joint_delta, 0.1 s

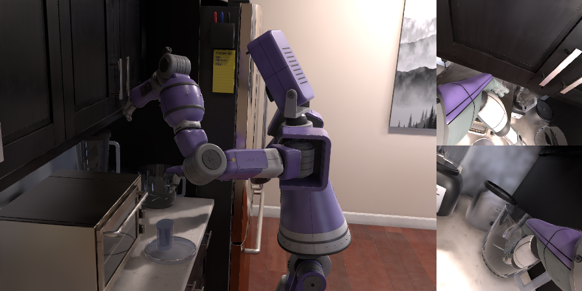R joints 31 37 -30 114 -4 -88 63, 494 -266 89, 25 -14 -96, 83 -48 28, 0, tips 16 44 124, 21 58 122, 5 55 125, -13 57 122. L joints 97 39 -34 95 78 -99 91, 485 131 517, 9 -78 -62, -91 -32 27, 96, tips 15 12 123, 21 -106 124, 4 -106 125, -13 -107 122. Torso joints 536. Camera 89 1571 796, 11 -96 -26, -99 -12 3

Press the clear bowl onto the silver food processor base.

R518498508561507429481500t503532483i500495499m500487493r501494497 L499501500501500500500500
